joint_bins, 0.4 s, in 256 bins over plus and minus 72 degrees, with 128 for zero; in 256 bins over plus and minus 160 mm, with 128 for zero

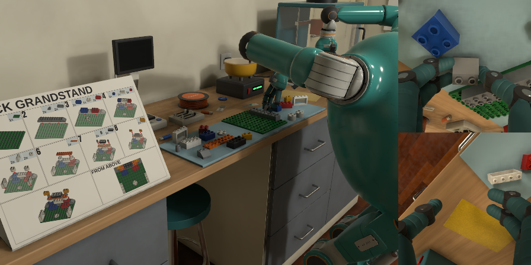R joints 144 109 -106 125 108 -90 -6, 387 -353 148, 0 0 -100, 66 75 0, 57, tips 0 -38 146, 12 37 146, -12 36 147. L joints 126 16 -88 80 -92 92 -128, 475 -94 31, 20 24 -95, -78 62 -1, 25, tips 0 23 145, 12 -20 146, -12 -20 146. Torso joints 376. Base. Camera -320 1129 494, 65 -67 -37, -72 -70 0

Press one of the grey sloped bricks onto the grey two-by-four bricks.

128 128 128 128 128 128 128 117 128 128 128 128 128 128 128 128 128 128 128 128 128 128 128 128 21 128 128 128 128 128 128 128 128 128 128 128 128 128
